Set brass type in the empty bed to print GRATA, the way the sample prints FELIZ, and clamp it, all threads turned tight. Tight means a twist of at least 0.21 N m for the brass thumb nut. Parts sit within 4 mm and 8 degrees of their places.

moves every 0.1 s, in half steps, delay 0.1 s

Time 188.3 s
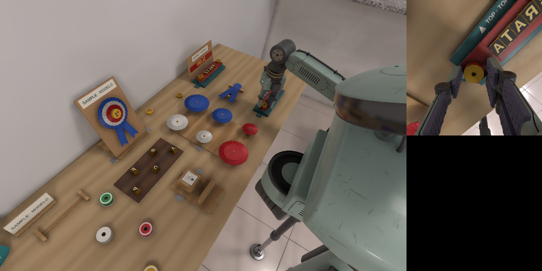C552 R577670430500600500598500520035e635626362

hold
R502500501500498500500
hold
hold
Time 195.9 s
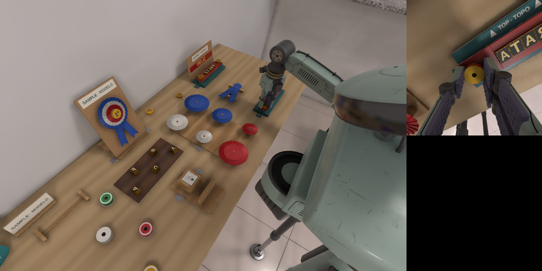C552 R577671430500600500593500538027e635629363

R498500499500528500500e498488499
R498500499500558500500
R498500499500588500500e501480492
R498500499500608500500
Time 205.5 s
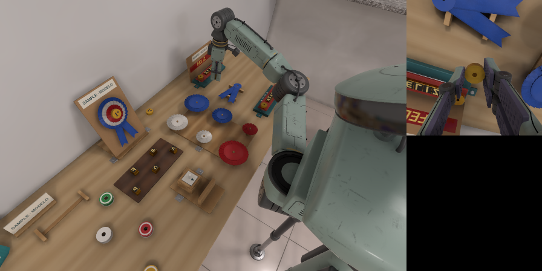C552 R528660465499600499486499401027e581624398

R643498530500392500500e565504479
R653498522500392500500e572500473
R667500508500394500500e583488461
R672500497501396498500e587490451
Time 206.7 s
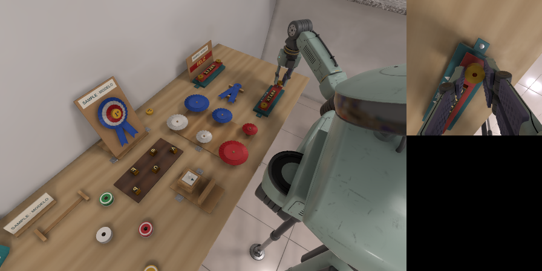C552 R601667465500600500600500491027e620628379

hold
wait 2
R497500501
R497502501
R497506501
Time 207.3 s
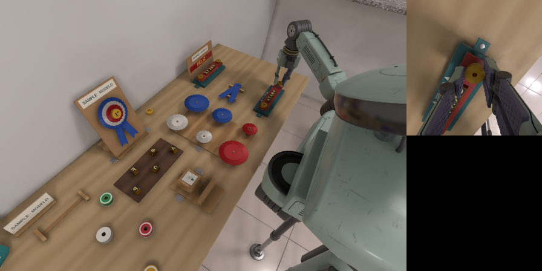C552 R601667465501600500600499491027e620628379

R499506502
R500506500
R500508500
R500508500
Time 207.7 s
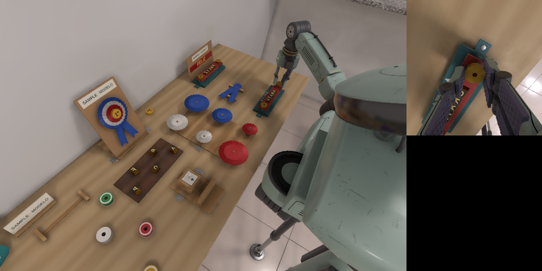C552 R601668465501600500600499491027e620629380

R500508500
R500508500
R500506500
hold
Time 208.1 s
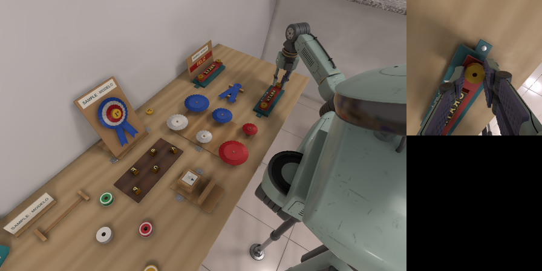C552 R601670465501600500600499491027e620630380

hold
R500504500499528502500
R500504500499558502500
R500504500500586500500e502496496
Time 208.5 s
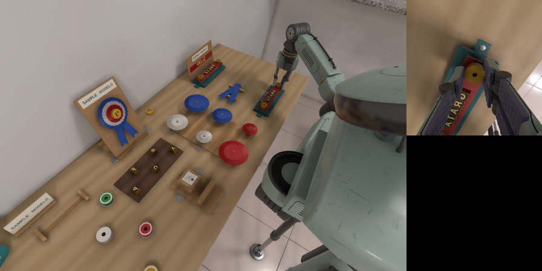C552 R601670465500600500598500479027e620630380

R500504500500606500500
R500502500500616500500
R501502498500614500500e503498499
R501502498500618500500
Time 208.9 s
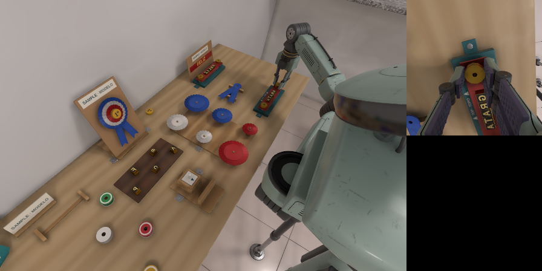C552 R601670465500600500557500418027e620630379

R499502497500614500500e503498499
R499502497500616500500
R499502497500614500500e501494498
R499502497499614502500
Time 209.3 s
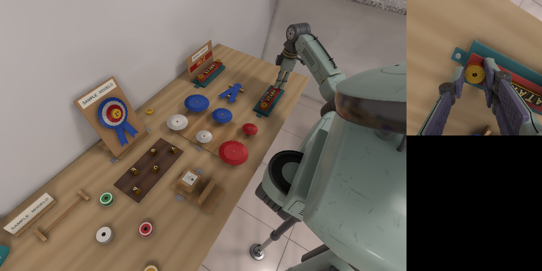C552 R601670465500600501477501403027e621629379

R499502497499614502500e500494500
R499502497499616502500
R499502497498616499500e498494499
R498502499497614501500
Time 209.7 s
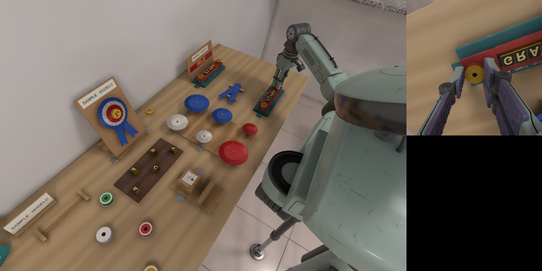C552 R601670465500600501413500451027e621628379

R498500499499616502500e500496500
R498500499500616500500
R498500499500616500500e499490497
R498500499500616500500
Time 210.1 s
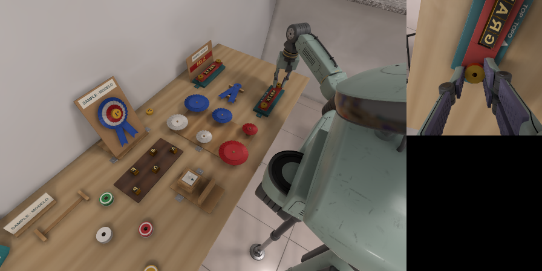C552 R601670465500600500405500531027e621627379

R498500499500618500500
R498500499500616500500e501492498
R498500499500616500500
R500500500500616500500e499490497
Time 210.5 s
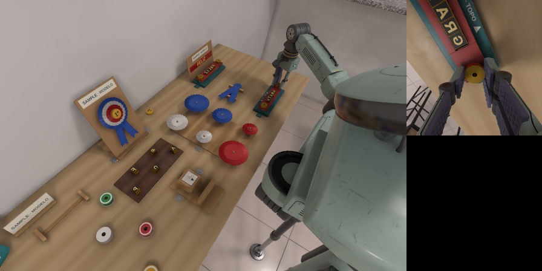C552 R601670465500600500460500592027e620626378

R500500500500614500500
R500500500500614500500e499490497
R500500500500612500500
R500500500500596500500
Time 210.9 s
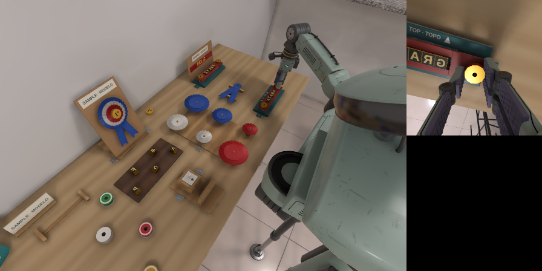C552 R601670465500600500540500592027e620624378

R500500500500576500510
R500500500500542500508
R500500500500514500500
R500500500500502500500
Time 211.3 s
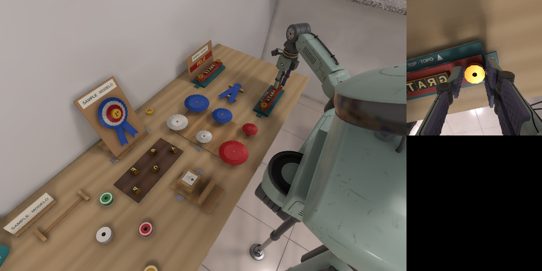C552 R601670465500600500576500565035e620624378

hold
hold
R500500500500472500500e500496500
R500500500500442500500
R500498500500414500500
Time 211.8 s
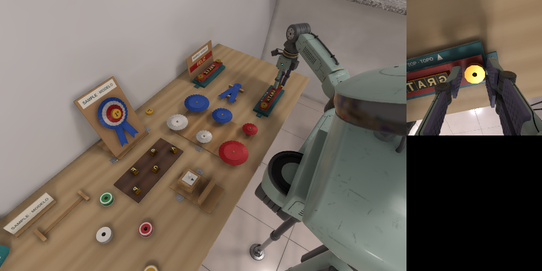C552 R601670465500600500572500570035e620624378

R500500500500394500500e500504500
R500500500500388500500
R502500501500386500500
R500500500500384500500e502508501
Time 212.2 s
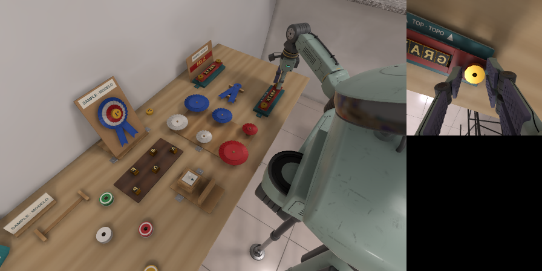C552 R601670465500600500510500600035e620625378

R500500500500384500500
R500498500500384500500e500502500
R500500500500386500500
R500502500500384500500e500502500
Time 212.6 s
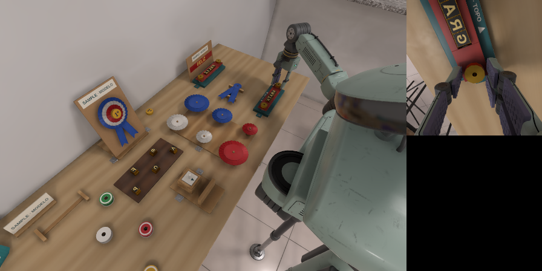C552 R601670465500600500433500574035e621626378

R500502500500386500500
R500500500500384500500
R500500500500384500500e499504502
R500500500500384500500
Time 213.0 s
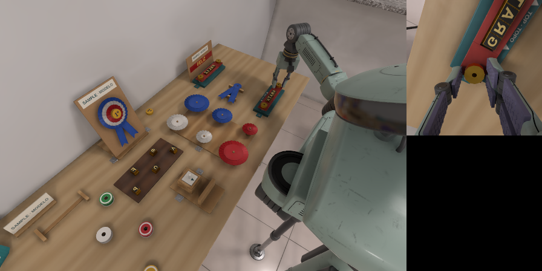C552 R601670465500600500400500500035e621628379

R500498500500386500500e500500500
R500500500500384500500
R500500500500384500500e500502500
R500500500500384500500
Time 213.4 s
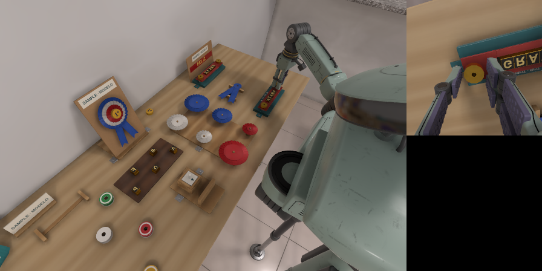C552 R601670465500600500433500426035e621628379

R500498500500384500500e500502500
R500500500500386500500
R500500500500384500500e500500500
R500500500500382500500
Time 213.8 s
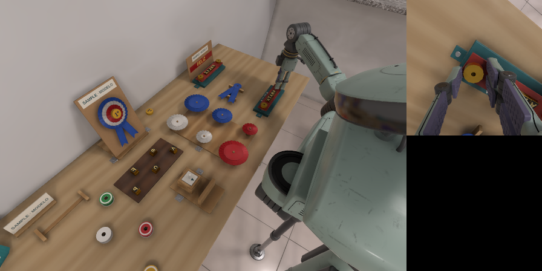C552 R601669465500600500509500400035e621629379

R500500500500384500500
R500500500500384500500e500502500
R500500500500390500500
R500498500500404500500
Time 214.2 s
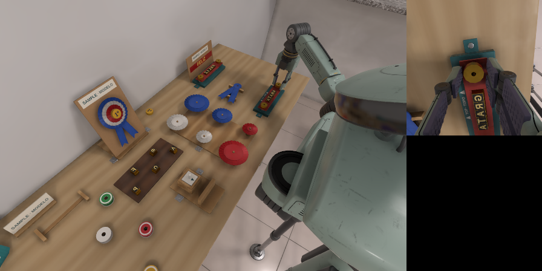C552 R601670465500600500580500441035e621630379

R500502500500424500483e500500500
R500500500500458500500
hold
R500500500500498500500
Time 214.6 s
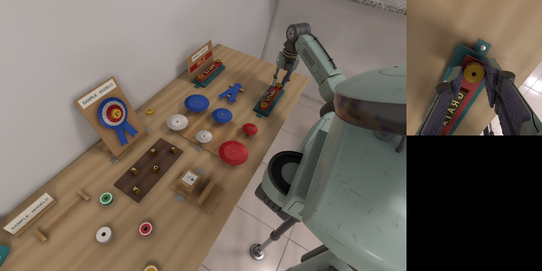C552 R601670465500600500600500491030e621630379

hold
hold
R502500501500506500500
R502500501500528500500
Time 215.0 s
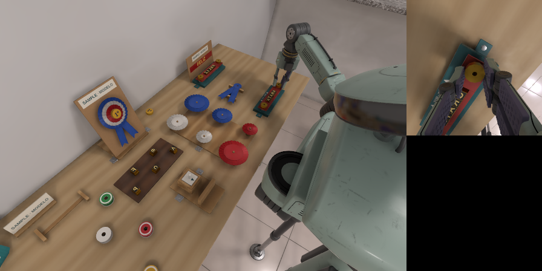C552 R601670465500600500600500492027e620630379

R502500501500556500500
R502500501500588500500e501496498
R503500499500608500500
R503500499500614500500e501492498
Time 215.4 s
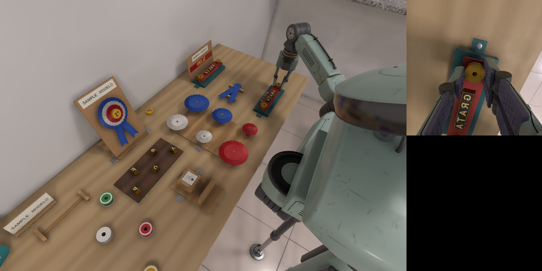C552 R601670465500600500590500457027e620630379

R503500499500618500500
R503500499500618500500
R503500499498618499500e500498500
R501500498498618499500
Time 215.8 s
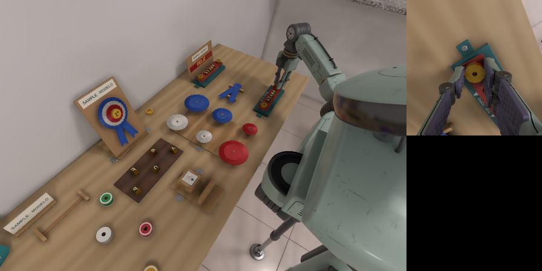C552 R601670465500600500531501405027e621629379

R501500498500616500500e501492498
R502500496500618500500
R502500496498616499500e499492497
R501500498498618499500
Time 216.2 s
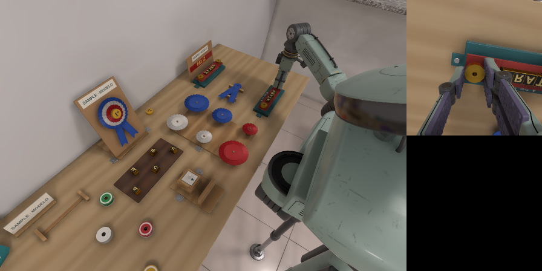C552 R601670465500600501450500413027e621629379

R501500498498616499500
R499500497500616500500e501494498
R499500497500616500500
R499500497500614500500e501494498
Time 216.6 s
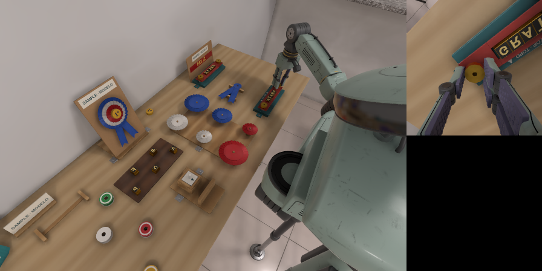C552 R601670465500600500402500480027e620628379

R499500497499618502500
R499500497499618502500e501492498
R498500499500616500500
R498500499500618500500
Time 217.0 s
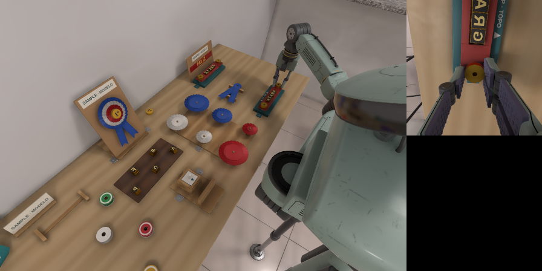C552 R601670465500600500419500558027e621627378

R498500499500616500500e498490499
R500500500500614500500
R500500500500618500500
R500500500500614500500e498492499
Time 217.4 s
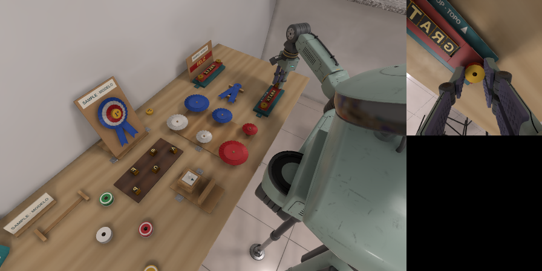C552 R601670465500600500489500599027e620625378

R500500500500614500500
R500500500500596500500
R500500500500576500510e501496498
R500500500500544500508
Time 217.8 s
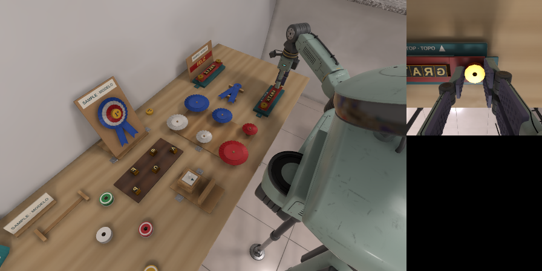C552 R601670465500600500562500579027e620624378

R500500500500516500500
hold
hold
hold
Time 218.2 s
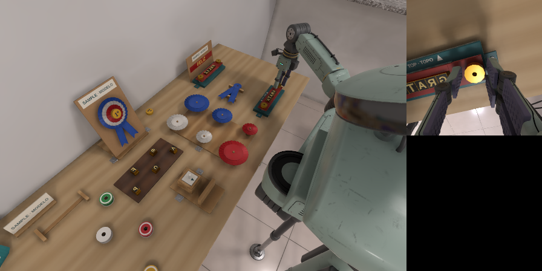C552 R601670465500600500577500564035e620623378

R500500500500472500500
R500500500500440500500e500502500
R500500500500412500500
R500500500500396500500e500502500
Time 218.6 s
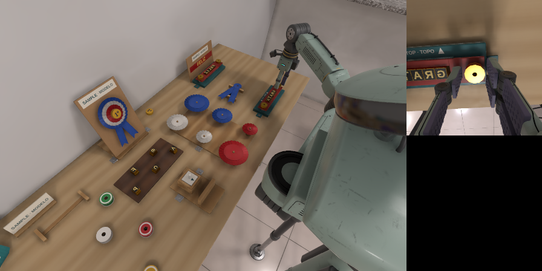C552 R601670465500600500556500583035e620624378

R500500500500388500500
R502500501500386500500
R500500500500386500500e501508503
R500502500500384500500
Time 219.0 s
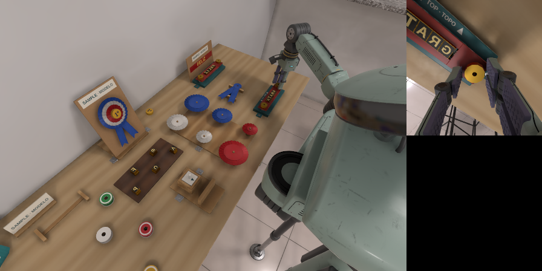C552 R601670465500600500479500598035e620625378

R500500500500384500500e500502500
R500500500500384500500
R500498500500384500500
R500500500500386500500e499502502
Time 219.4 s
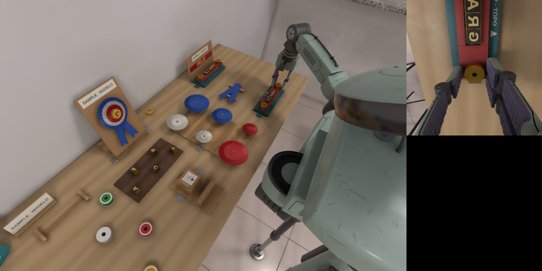C552 R601670465500600500413500549035e621627378

R500502500500386500500
R500500500500386500500
R500500500500386500500e499502502
R500500500500384500500
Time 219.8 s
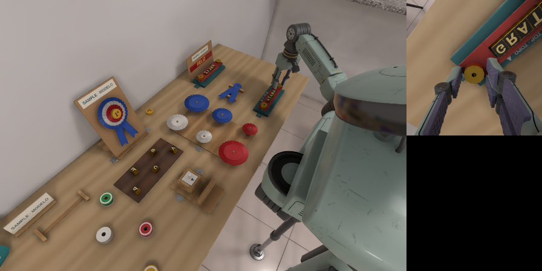C552 R601670465500600500405500469035e621628379

R500500500500386500500
R500500500500386500500e499502502
R500500500500384500500
R500498500500386500500
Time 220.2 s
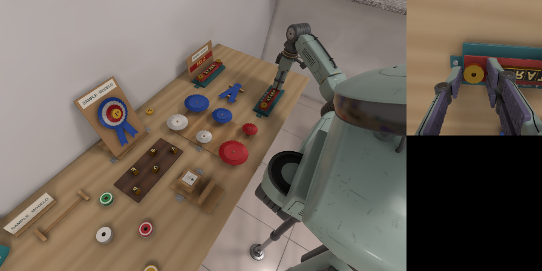C552 R601670465500600500459500409035e620629379

R500500500500384500500e500502500
R500502500500384500500
R500500500500386500500e501498498
R499500502500386500500
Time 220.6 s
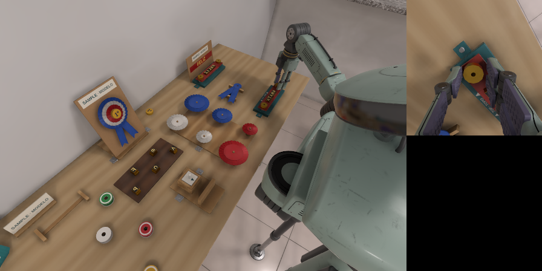C552 R601670465500600500540500408035e620629379

R500500500500384500500
R500502500500386500500e501502498
R500500500500404500500
R500498500500426500483
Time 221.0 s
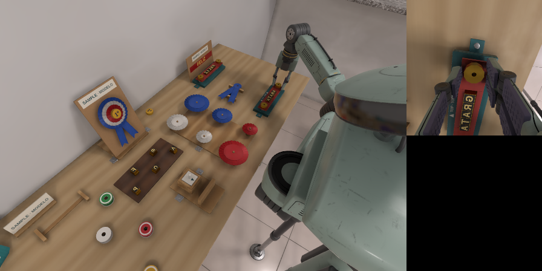C552 R601670465500600500594500466035e620630379

R500500500499458502500
R500500500500484500500
R500500500
R500500500500500500500
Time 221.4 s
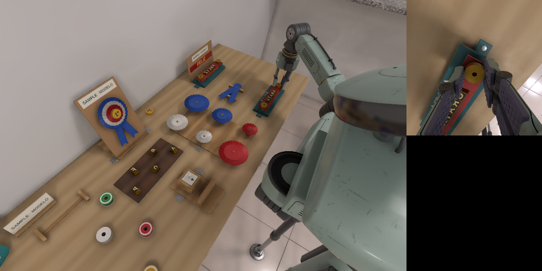C552 R601670465500600500600500492028e620630380

hold
R501500498500504500500
R501500498500528500500
R501500498500556500500e503496499
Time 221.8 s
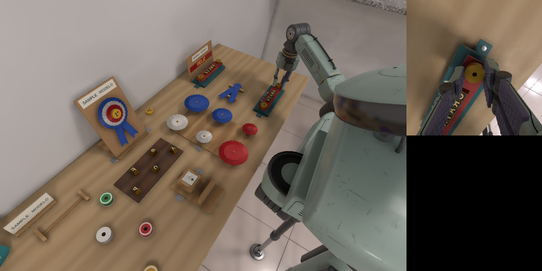C552 R601670465500600500599500489027e620630379

R501500498500586500500
R501500498500606500500e501492498
R501500498498616499500
R501500498498618499500
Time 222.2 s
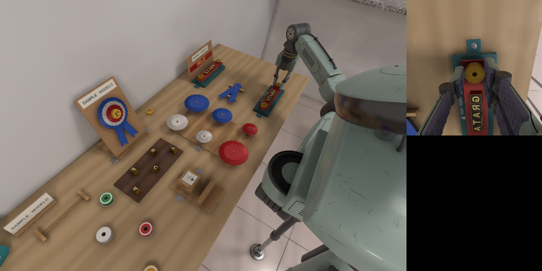C552 R601670465500600500573500432027e621630379

R501500498500614500500e501494498
R501500498500618500500
R501500498500616500500
R501500498500616500500e503498499
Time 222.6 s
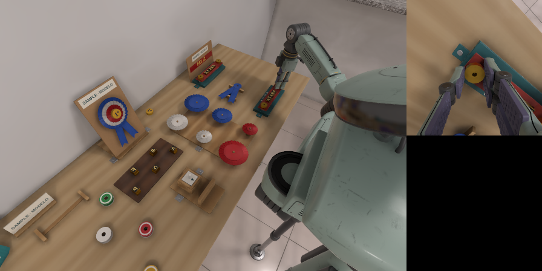C552 R601670465500600500499500400027e621629379

R501500498499616502500
R501500498499616502500e501492498
R499500497500618500500
R499500497498618499500e498492499
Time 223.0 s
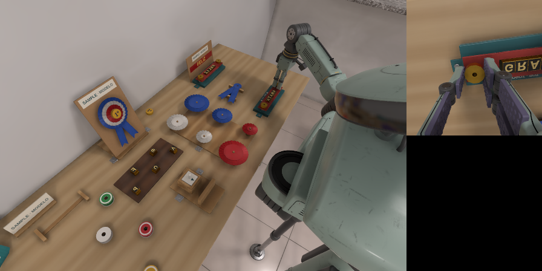C552 R601670465500600501425500433027e621629379

R499500497498616499500
R498500499500614500500e498492499
R498500499500614500500
R500500500500616500500
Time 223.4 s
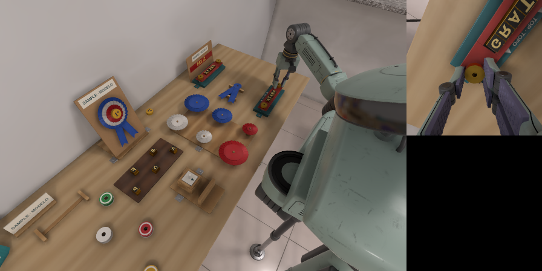C552 R601670465500600500401500510027e621627379

R500500500500618500500e501496498
R500500500500616500500
R500500500500614500500e500488496
R500500500500616500500
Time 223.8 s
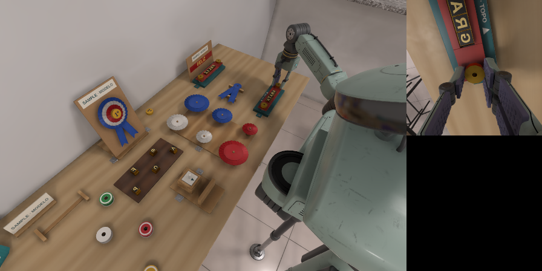C552 R601670465500600500442500581027e621627379

R500500500500614500500
R500500500500616500500e502496496
R500500500500614500500
R500500500500612500500e500488496
